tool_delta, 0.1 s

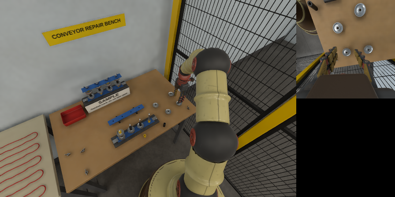R 231 825 657, -1 100 -2, -41 1 91, 62. Base. Camera 938, 0 79 62, 100 0 0

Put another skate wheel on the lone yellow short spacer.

R471506524499499501500 B500500500
